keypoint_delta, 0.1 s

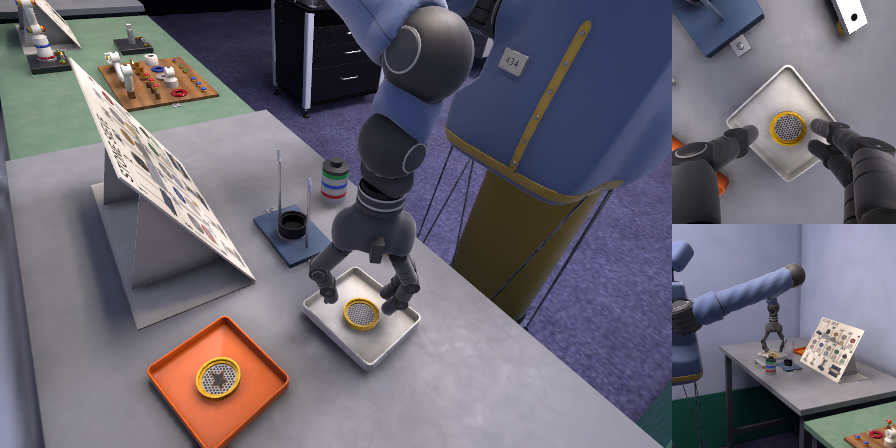R 78 472 388, -1 100 0, 100 1 0, 66, tips 0 -45 177, 15 44 178, -15 44 178. Base. Camera 1347, 5 65 76, 100 -8 0

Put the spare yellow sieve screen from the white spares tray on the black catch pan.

R501507500506502501497500501t500500500i500500500m500500500 B500500500
